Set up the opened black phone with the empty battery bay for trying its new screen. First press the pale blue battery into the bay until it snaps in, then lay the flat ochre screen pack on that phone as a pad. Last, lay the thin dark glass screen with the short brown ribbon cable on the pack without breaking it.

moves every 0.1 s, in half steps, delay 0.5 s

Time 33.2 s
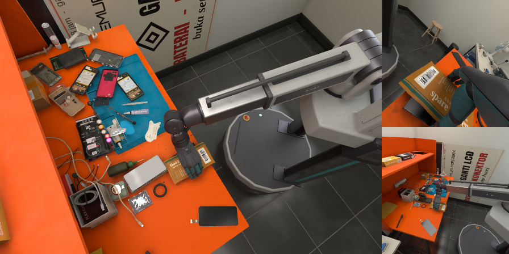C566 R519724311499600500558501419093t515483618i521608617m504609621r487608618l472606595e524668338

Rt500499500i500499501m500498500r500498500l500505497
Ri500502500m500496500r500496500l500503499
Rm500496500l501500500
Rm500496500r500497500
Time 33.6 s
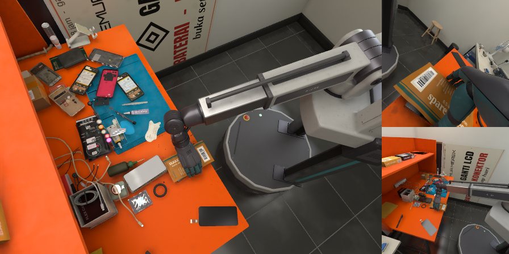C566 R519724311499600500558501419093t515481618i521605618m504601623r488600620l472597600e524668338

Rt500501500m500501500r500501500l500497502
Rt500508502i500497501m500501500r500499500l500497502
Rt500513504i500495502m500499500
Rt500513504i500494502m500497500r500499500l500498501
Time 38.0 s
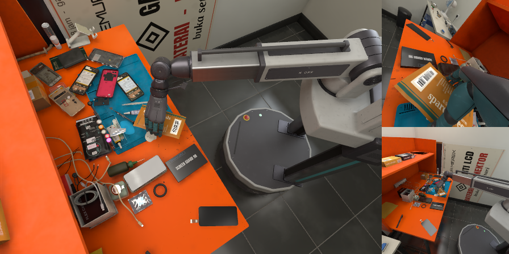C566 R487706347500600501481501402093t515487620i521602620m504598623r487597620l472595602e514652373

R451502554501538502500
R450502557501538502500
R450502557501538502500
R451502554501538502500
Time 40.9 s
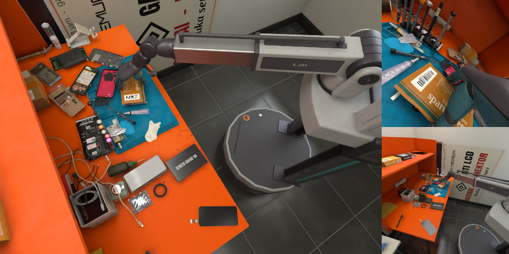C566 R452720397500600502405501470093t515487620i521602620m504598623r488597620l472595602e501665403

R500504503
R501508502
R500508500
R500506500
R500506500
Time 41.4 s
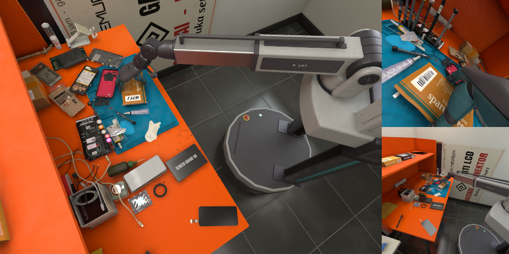C566 R452721396501600502405501470093t515487620i521602620m504598623r488597620l472595602e501666403

R501508502
R500498503
hold
hold
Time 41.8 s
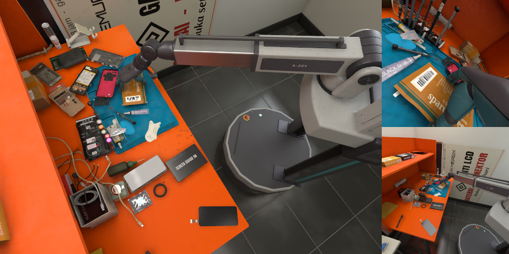C566 R452723397501600502405501470093t515487620i521602620m504598623r488597620l472595602e501667403

hold
hold
hold
Rt499505501i500496501m500497500r500498500
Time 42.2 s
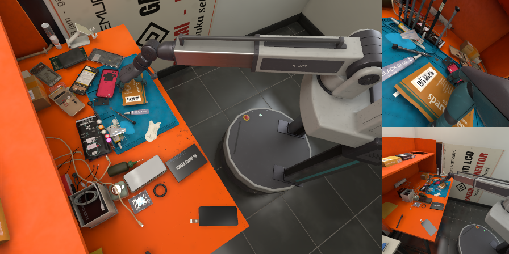C566 R452723397500600502405501470093t515487620i521602620m504598623r488597620l472595602e502667403

Rt500501500i500499500m500499500r500499500
Rt500499500i500501500m500501500r500501500
Rt500499499l500501500
Rt500499499i500501500m500501500r500502500l500501499
Rt500499499i500501500m500502500l500502499
Rt500497498i500504498m500504500r500504500l500503498
Rt497497498i500506497m500509498r500507499l500505497
Rt499498499i500505497m500510497r500510498l501504497
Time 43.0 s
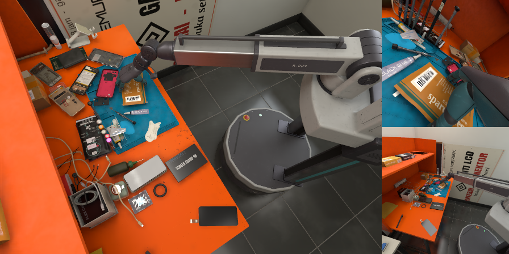C566 R452723397500600502405501470093t516486620i522603619m504599623r488598619l472595602e501667403

Rt500501500m500507497r500509497l500508495
Rt501502501l500506496
Rm500501499l499505497
hold
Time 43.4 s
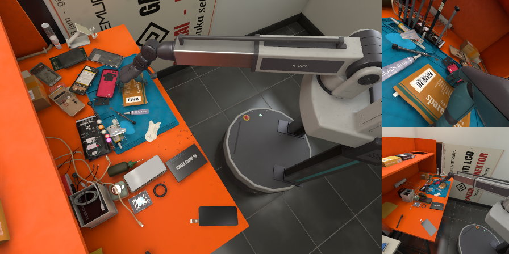C566 R452723397500600502405501470093t516483618i522605618m504602623r488601619l472598601e501667403

Rl500501499
R500498500
R500494500
R501484502
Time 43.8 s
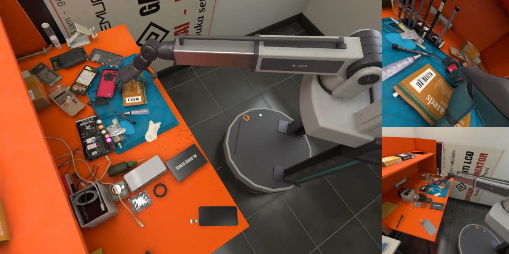C566 R452723397501600502405501470093t515483618i522609616m504610620r488611617l472605596e501667403

R501472502
R500460503
R498454501
R501458502
R501476502
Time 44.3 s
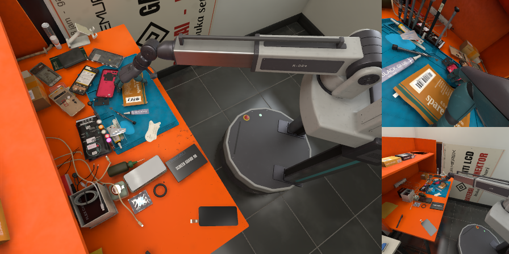C566 R452722396501600502405501470093t515484619i522609616m504611620r488611616l472607595e501667403

hold
R498500501
hold
hold
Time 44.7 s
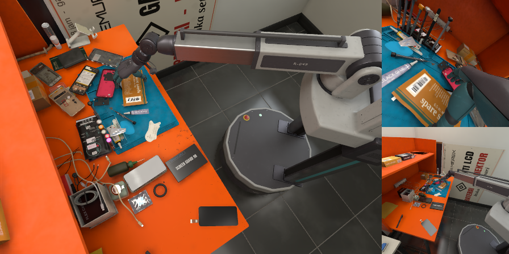C566 R452714397500600502405501470093t515484619i522609616m504611620r488611616l472607595e502660403

Rt500501501i500499501r500497501
Rt500503502i501497502m501498501r500475504l500491505
Rt500505503i502495503m502496502r500448496l503462509
Rt500505503m502495503r503430472l507437495
Rr504444460l510437474
Rr503470466l507462472
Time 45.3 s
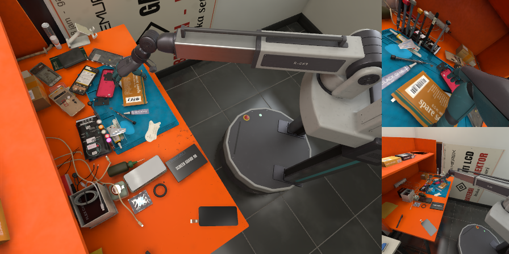C566 R452712397501600502405501470093t515484619i522609616m504611620r488611616l472607595e502658403

Rr502491482l504485478
hold
R503496498t500503500i500497501m500497500r500499497l502498494
R512488483t500506500i500494502m500494500
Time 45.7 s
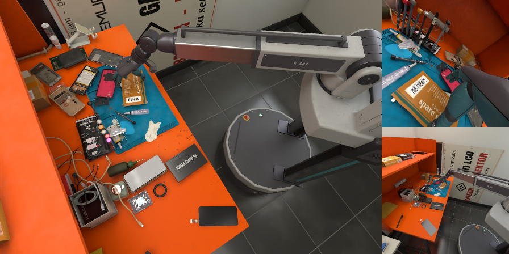C566 R452712397501600502405501470093t515488622i523605619m506607622r488549606l476559601e502658403

R526480465498504501500t500509500i500492503m500490500
R544478442498516501500t500501500i500501500m500499500
R557482422500528500500t500505500i500499500m500497500r500500498l501500498
R561488414499534498500t500500499i500499500m500498500r500500499l501500500
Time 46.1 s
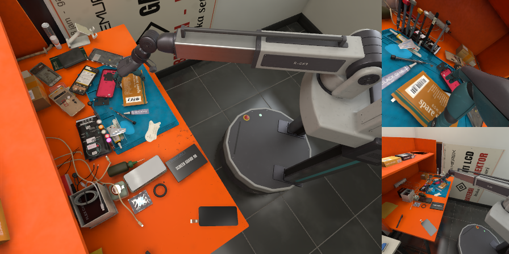C566 R452712397501600502405501470093t515490622i524604619m506606623r491532580l480533574e502658403

R561490414499536498500t500502499m500495500
R562492416499534498500t500503500i500497501m500495500
R562494416500534500500t500501500i500495501m500499500
R561496414500536500500t500503500i500496501m500498500
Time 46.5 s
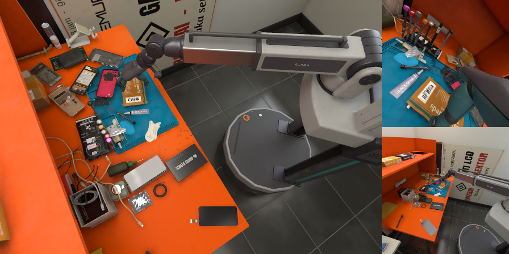C566 R459708387500600501403500477088t515496623i524599621m506599623r491531578l481532571e508655395

R562496413499536498500
R562498416497534500500t500502500
R562498416497534500500
R561500414499536498500
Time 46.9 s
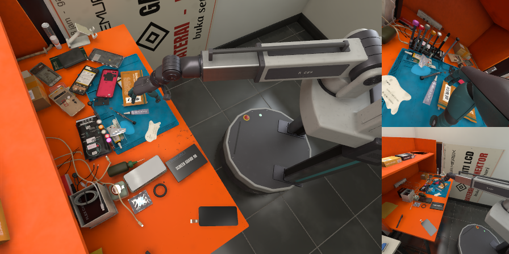C566 R472706368501600501400501503081t515499622i524596621m506594623r491531578l482532570e523652374

R561500414499536498500
R561500414499536498500
R561500414499534498500
R561502414499534498500
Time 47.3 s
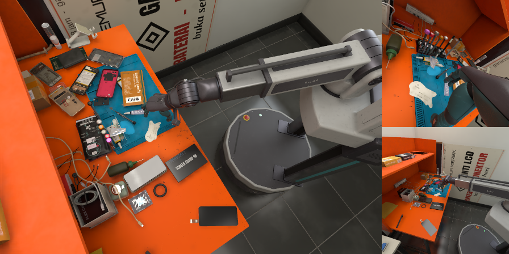C566 R484705352500600500403500526077t515501622i524593622m506593623r491531578l482532570e536652353

R561502414498536497500
R561502414498536497500
R561502414499534498500
R561504414499534498500
